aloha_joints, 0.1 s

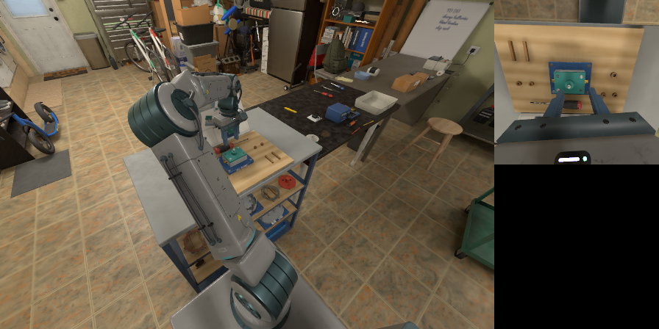R joints -14 39 -62 91 36 73 120, 533 -232 162, -1 0 -100, -10 100 1, 47. Torso joints 529. Base. Camera -12 101 643, 56 -43 -70, -61 -79 0
[-0.252, 0.686, -1.089, 1.585, 0.629, 1.269, 2.100, 0.43, 0.529, 0.000, 0.000, 0.000]

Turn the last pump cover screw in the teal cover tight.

[-0.207, 0.682, -1.092, 1.475, 0.609, 1.362, 2.118, 0.56, 0.529, 0.000, 0.000, 0.000]
